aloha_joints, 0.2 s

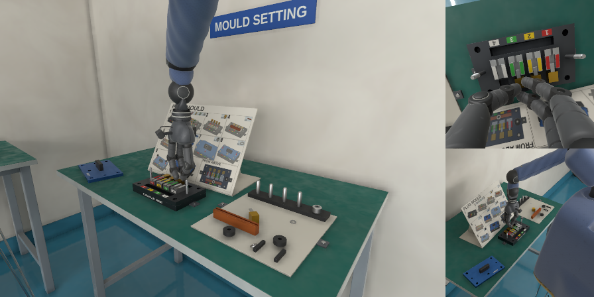R joints 94 32 -110 110 -71 -1 73, 680 -111 842, -3 2 -100, -7 100 3, 0, tips 0 -8 176, 15 12 179, -15 5 176. Torso joints 709. Base. Camera 378 -854 1136, 51 82 -26, 85 -53 -1
[1.645, 0.558, -1.927, 1.920, -1.238, -0.020, 1.271, 0.00, 0.000, -0.008, 0.176, 0.015, 0.012, 0.179, -0.015, 0.005, 0.176, 0.709, 0.000, 0.000, 0.000]

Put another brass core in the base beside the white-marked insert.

[1.644, 0.559, -1.927, 1.920, -1.237, -0.020, 1.270, 0.06, 0.000, -0.017, 0.177, 0.015, 0.016, 0.178, -0.015, 0.016, 0.178, 0.709, 0.000, 0.000, 0.000]
